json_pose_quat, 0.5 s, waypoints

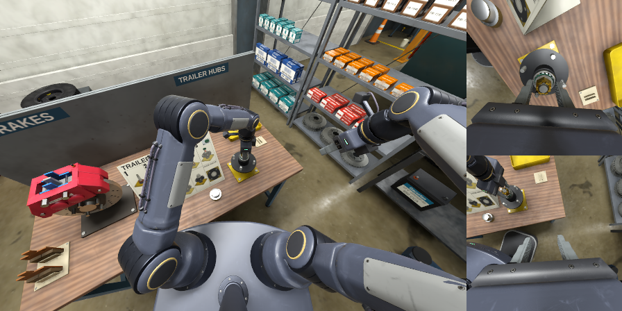R 350 -317 384, 33 14 -93, 38 -93 0, 54. L 499 -56 148, 0 0 -100, 100 -2 0, 45. Base. Head 0 55. Camera 45 -1 779, 57 0 -82, 0 -100 0
{"right": {"position": [0.350, -0.317, 0.384], "rotation": [0.037, -0.965, -0.190, -0.177], "gripper": 0.054}, "left": {"position": [0.499, -0.056, 0.148], "rotation": [0.001, -0.715, -0.699, 0.000], "gripper": 0.045}, "base": [0.000, 0.000, 0.000], "head": [0.001, 0.958]}

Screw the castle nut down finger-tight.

{"right": {"rotation": [0.036, -0.965, -0.190, -0.178]}, "left": {"position": [0.499, -0.056, 0.149], "rotation": [0.002, -0.249, -0.968, 0.001]}, "base": [0.000, 0.000, 0.001]}
